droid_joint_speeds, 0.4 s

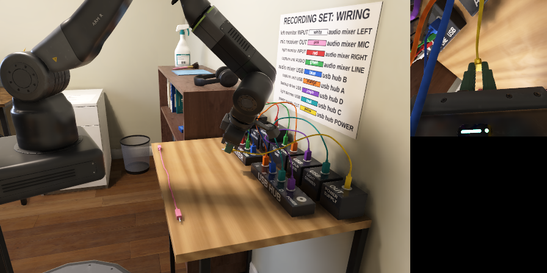R joints 35 56 77 38 65 -2, 506 -225 843, 17 56 -81, -77 -44 -46, 11. Torso joints 478. Base. Camera 19 -835 1153, 52 79 -34, 84 -55 0

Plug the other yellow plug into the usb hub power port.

[0.36, -0.10, 0.19, 0.34, -0.01, -1.93, 1.00, 0.002, 0.002, 0.000, 0.000]
